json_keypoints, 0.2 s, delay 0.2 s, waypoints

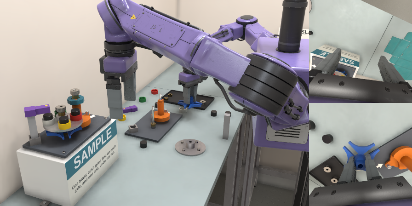R 369 -262 83, 0 -1 -100, 60 80 0, 26. L 448 353 324, 0 0 -100, 0 100 0, 94. Base. Camera 204 1052 653, 22 -89 -41, -97 -23 -1
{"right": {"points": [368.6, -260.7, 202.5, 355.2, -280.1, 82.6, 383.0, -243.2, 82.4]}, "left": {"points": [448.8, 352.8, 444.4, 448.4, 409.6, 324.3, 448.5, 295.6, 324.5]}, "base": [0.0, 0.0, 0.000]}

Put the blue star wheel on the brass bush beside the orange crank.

{"right": {"points": [369.4, -262.5, 202.3, 358.5, -276.9, 82.3, 380.3, -247.9, 82.3]}, "left": {"points": [448.8, 351.7, 444.4, 448.8, 408.7, 324.5, 448.9, 294.7, 324.4]}, "base": [0.4, 0.0, 0.035]}
